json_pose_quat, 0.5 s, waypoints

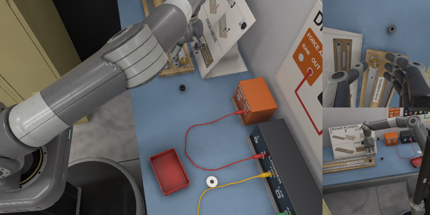R 550 444 72, -4 -1 -100, -97 -25 4, 45, tips 0 -35 176, 30 33 178, 0 33 178, -30 33 178. Camera 450 -239 820, -1 52 -86, 100 -6 -5
{"arm": {"position": [0.550, 0.444, 0.072], "rotation": [0.018, 0.789, -0.614, -0.013], "gripper": 0.045, "thumb": [0.000, -0.035, 0.176], "index": [0.030, 0.033, 0.178], "middle": [0.000, 0.033, 0.178], "ring": [-0.030, 0.033, 0.178]}}

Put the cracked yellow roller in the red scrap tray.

{"arm": {"position": [0.552, 0.451, 0.043], "rotation": [0.012, 0.788, -0.615, -0.010], "middle": [0.000, 0.033, 0.179]}}
